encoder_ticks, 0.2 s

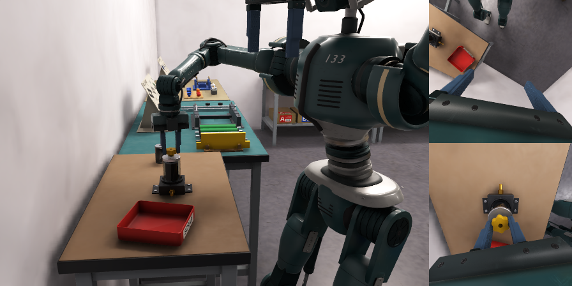R joints 107 70 -121 113 -91 75 139, 400 -338 140, 0 -1 -100, -99 12 0, 34. L joints 154 35 -120 95 -41 99 -130, 377 177 487, 0 0 -100, 0 100 0, 110. Torso joints 476. Base. Camera 744 728 527, -40 -86 -31, -91 42 0
3270,2840,675,3335,1018,2901,3632,34,3795,2446,679,3125,1586,3175,565,110,476,0,0,2048

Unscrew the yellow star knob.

3266,2842,681,3336,1015,2902,3496,1,3795,2445,680,3124,1586,3175,565,110,476,0,0,2048
